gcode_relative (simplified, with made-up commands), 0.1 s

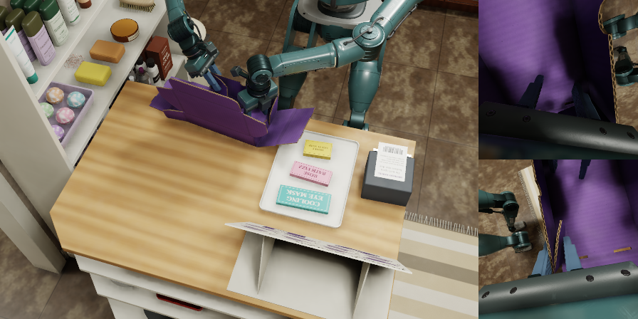R 416 -286 858, 9 52 -85, 99 -16 1, 19. L 485 -145 835, -6 -8 -100, -78 62 0, 50. Base. Camera 1457 164 2051, -54 -21 -82, -30 95 -4

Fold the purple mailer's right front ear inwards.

T1 G91 G1 X0.5 Y-0.6 Z0.2 A0.0 B0.0 C0.0 S12.8
